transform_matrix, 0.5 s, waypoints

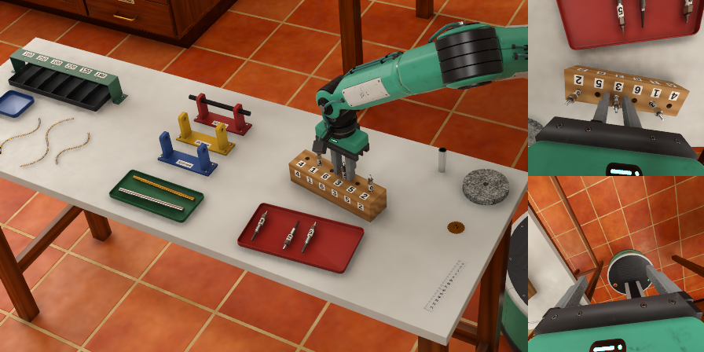R 491 97 267, 0 0 -100, 0 -100 0, 110. L 415 599 73, 0 0 -100, 100 -2 0, 24. Camera -501 1694 1398, 54 -50 -68, -75 -65 -12
right matrix: 1.000 0.000 -0.002 0.491 0.000 -1.000 -0.002 0.097 -0.002 0.002 -1.000 0.267; gripper: 0.110
left matrix: 0.024 1.000 -0.002 0.415 1.000 -0.024 0.002 0.599 0.002 -0.002 -1.000 0.073; gripper: 0.024

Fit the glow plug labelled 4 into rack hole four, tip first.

right matrix: 1.000 0.000 -0.001 0.491 0.000 -1.000 -0.001 0.097 -0.001 0.001 -1.000 0.267
left matrix: 0.024 1.000 0.000 0.415 1.000 -0.024 0.007 0.598 0.007 0.000 -1.000 0.088; gripper: 0.000
